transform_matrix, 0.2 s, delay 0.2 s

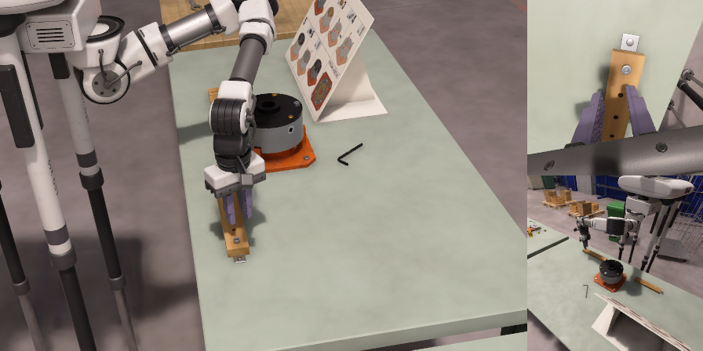R 530 -250 72, 0 1 -100, -84 -54 0, 27. Base. Camera 661 -1490 976, -5 83 -55, 100 2 -6
matrix: 0.541 -0.841 -0.003 0.530 -0.841 -0.541 0.010 -0.250 -0.010 -0.003 -1.000 0.072; gripper: 0.027
base: 0.000 0.000 0.000

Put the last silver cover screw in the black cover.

matrix: 0.662 -0.750 -0.003 0.522 -0.750 -0.662 0.002 -0.274 -0.003 0.000 -1.000 0.065
